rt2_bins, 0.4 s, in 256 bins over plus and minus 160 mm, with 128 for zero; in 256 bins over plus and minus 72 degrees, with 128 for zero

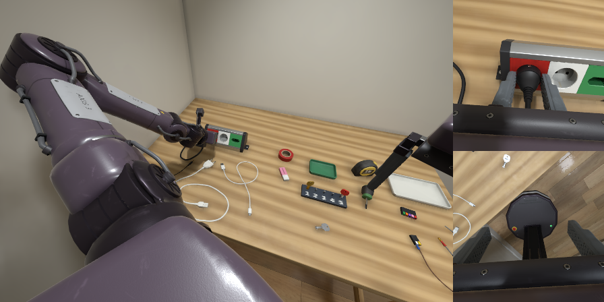R 375 5 362, 0 0 -100, 0 -100 0, 110. L 414 612 60, 64 45 -62, 57 -82 0, 35. Camera 101 70 585, 42 57 -71, 81 -59 0

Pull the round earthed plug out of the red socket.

0 128 127 128 128 128 128 0 129 128 128 128 128 128 139
